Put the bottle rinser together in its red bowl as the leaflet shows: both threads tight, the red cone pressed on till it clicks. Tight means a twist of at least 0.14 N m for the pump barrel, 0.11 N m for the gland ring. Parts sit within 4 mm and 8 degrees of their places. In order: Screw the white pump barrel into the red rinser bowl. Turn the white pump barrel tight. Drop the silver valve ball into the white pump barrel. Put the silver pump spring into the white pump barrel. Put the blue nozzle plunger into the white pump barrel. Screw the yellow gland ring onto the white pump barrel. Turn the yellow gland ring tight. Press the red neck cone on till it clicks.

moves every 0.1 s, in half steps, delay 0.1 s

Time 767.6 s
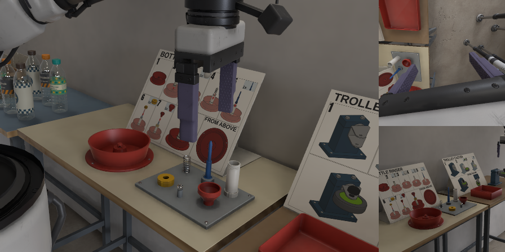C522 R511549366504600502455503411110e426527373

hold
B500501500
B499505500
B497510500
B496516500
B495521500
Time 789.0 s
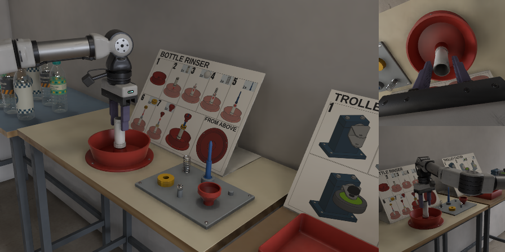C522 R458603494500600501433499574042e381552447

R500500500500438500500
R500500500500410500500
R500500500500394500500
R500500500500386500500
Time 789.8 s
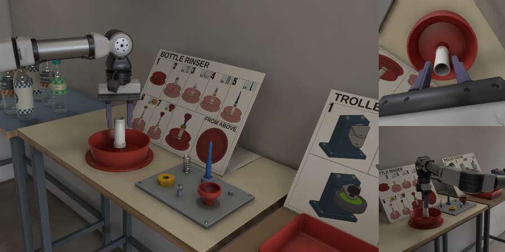C522 R458603494500600502414501449042e381550446

R500500500500384500500
R500500500500386500500
R500500500500386500500
R500500500500384498500
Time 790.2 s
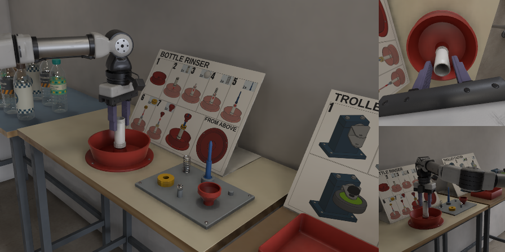C522 R458603494500600502468501405042e381547446

R500500500500384498500
R500500500500384500500e502494500
R500500500500386500500
R500500500500386500500
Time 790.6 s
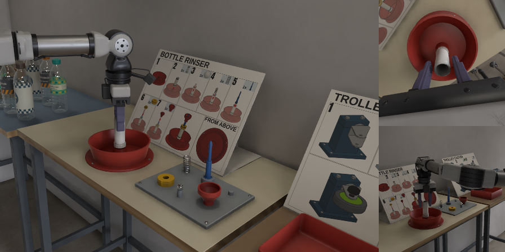C522 R458603494500600501555501416042e381546446

R500498500500384500500
R500500500500384500500
R500500500500384500500
R500500500500386498500
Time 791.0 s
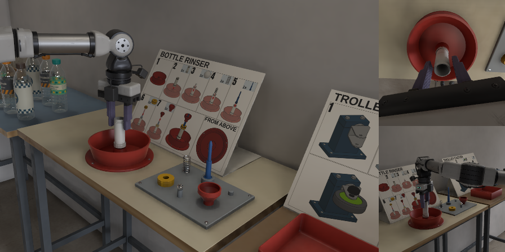C522 R458603494500600501598500482042e382543445

R500500500500386498500
R500500500500384500500e502490498
R500500500500384500500
R500500500500384500500
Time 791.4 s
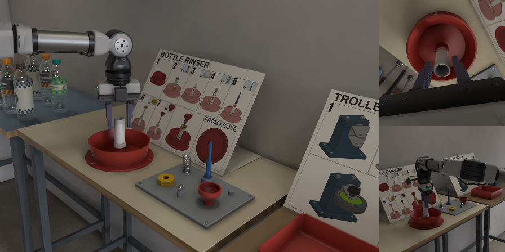C522 R458603494500600501586499550042e382540445

R500500500500386500500
R502498500500386500500
R500500500498386500500
R500500500500398500500
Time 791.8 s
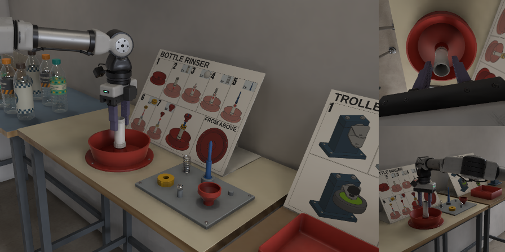C522 R458603494500600501524499597042e383536444

R500500500500418500500
R502500498500452500500
R500500500
hold
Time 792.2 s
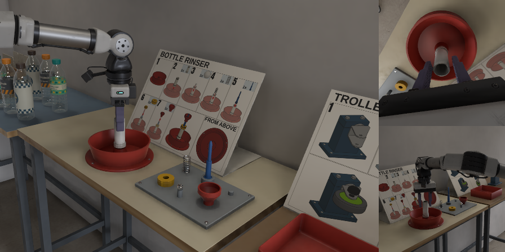C522 R458603494500600501476499597042e384533443

R500500500500500500476
hold
R500500500
hold
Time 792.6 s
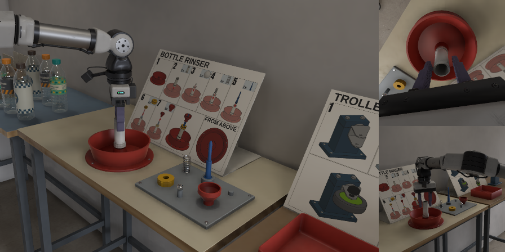C522 R458603494500600501476499597033e384533443

hold
hold
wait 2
R500500500500532500500
R500500500500566500500
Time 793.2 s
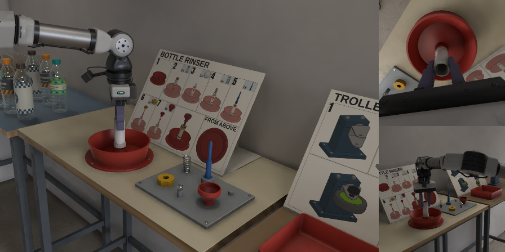C522 R458603494500600501482499598029e383533443

R500500502500594500500e492526506
R500500502500606500500
R500500502500614500500
R500500502500616500500
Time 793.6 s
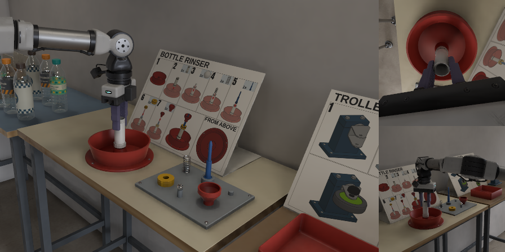C522 R458603494500600501551499586029e382538444

R500500502500616500500
R500500502500616500500
R500500502500616500500
R500500502500614500500
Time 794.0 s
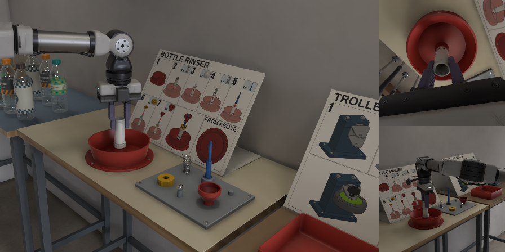C522 R458603494500600501599500512029e382542445

R500500502500614500500
R500500502500616500500
R500500504500616500500
R500500502500616500500
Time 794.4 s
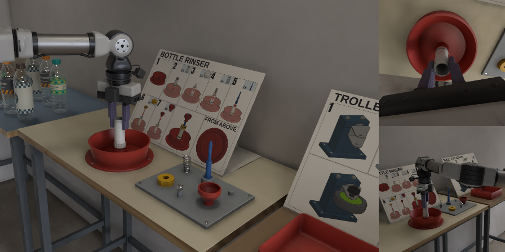C522 R458603494500600501584501445029e381544446

R500500502500614500500
R500500502500614500500
R500500502500616500500
R502500502500616500500
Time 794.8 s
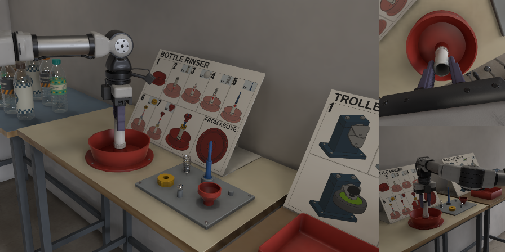C522 R458603494500600501519501402029e381547446

R502500502500616500500
R502500502500616500500
R500500502500616500500
R500500502500614500500
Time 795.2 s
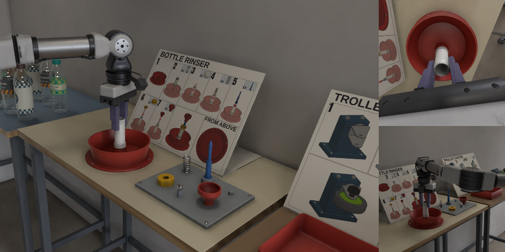C522 R458603494500600501442501419029e381549446

R500500502500614500500
R500500500500616500500
R500500500500616500500
R500500500500616500500
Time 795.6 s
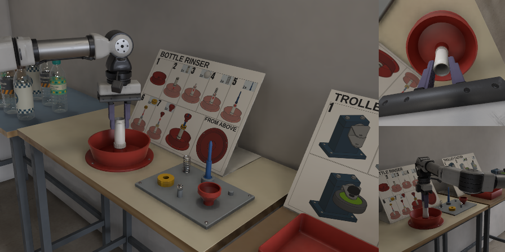C522 R458604494500600501401500486029e381551446

R500500500500614500500
R500500500500612500500
R500500500500600500500
R500500500500584500513
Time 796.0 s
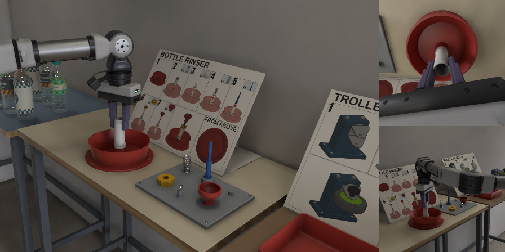C522 R458604494500600501423499564029e381552447

R500500500500550500500
R500500500500520500500
hold
hold
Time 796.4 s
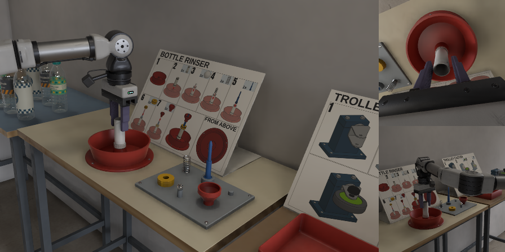C522 R458604494500600501434499575042e381552447

R500500500
R500500500500494500500
R500500500500468500500
R500500500500438500500
R500500500500410500500
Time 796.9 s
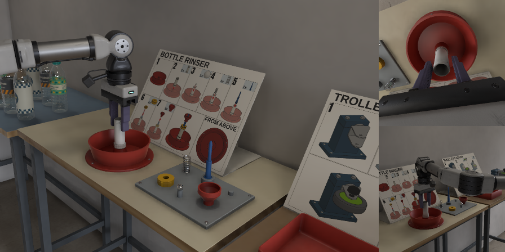C522 R458604494500600501424499565042e381552447

R500500500500394500500
R500500500500386500500
R500500500500384500500e500502500
R500500500500384500500
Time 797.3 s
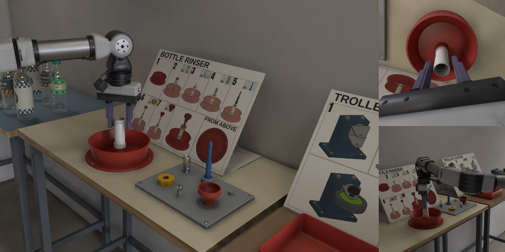C522 R458604494500600501400500497042e381551447

R500500500500384500500
R500498500500386500500
R500500500500386500500
R500500500500384500500
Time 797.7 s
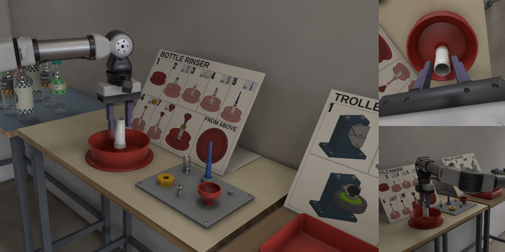C522 R458603494500600501433501426042e381550446

R500500500500384500500
R500500500500384500500
R500500500500386500500
R500500500500386500500
